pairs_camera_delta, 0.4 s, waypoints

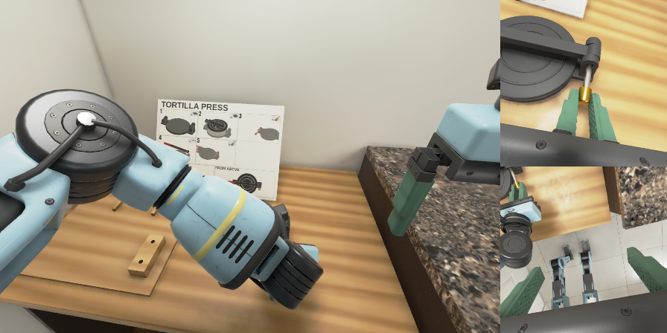R 215 63 233, 1 82 58, 99 9 -14, 110. L 81 189 540, 10 16 98, 99 8 -12, 15. Base. Head 8 34. Camera 1315, 0 -83 -56

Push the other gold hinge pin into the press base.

R: position x=+0 y=+0 z=+0 | L: position x=+2 y=-6 z=+9 rotation rx=+0.0 ry=+0.0 rz=-0.1 grip=-15
